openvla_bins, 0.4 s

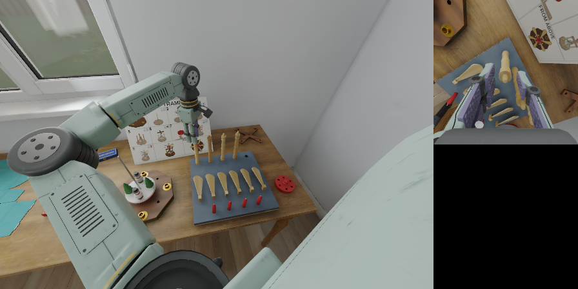R -97 -36 620, 0 73 68, 34 -64 69, 36. Base. Head -35 43. Camera 598, 0 -73 -68

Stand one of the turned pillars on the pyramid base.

128 143 142 128 128 128 75 128 128 128 128 128
